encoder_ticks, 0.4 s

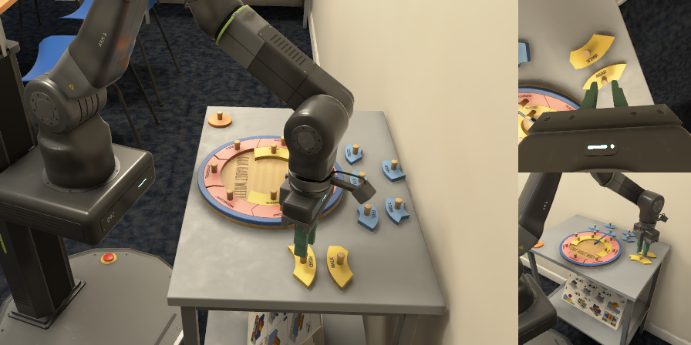R joints 6 44 76 0 59 0, 600 -123 53, 0 0 -100, -10 -99 0, 25. Torso joints 361. Camera 747 -783 681, -27 77 -59, 94 34 2
2117,2552,2917,2047,2723,2045,25,361

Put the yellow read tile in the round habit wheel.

2118,2555,2918,2048,2719,2044,25,361
